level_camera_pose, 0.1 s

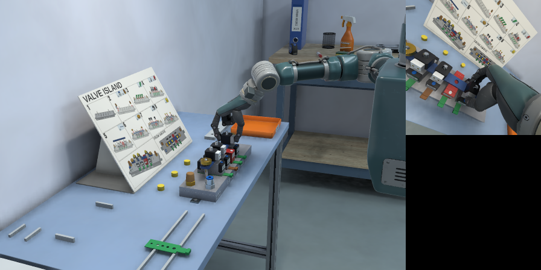R 72 465 1259, -1 100 0, -93 -1 36, 37, tips 15 21 124, 23 72 125, 6 72 125, -10 40 61, -21 40 55. Base. Camera 556, 0 34 94, 100 1 0
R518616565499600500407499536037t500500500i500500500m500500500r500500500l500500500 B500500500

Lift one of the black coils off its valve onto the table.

R518616565499600500407499536022t501511498i499495499m500494498r500500498l500500498
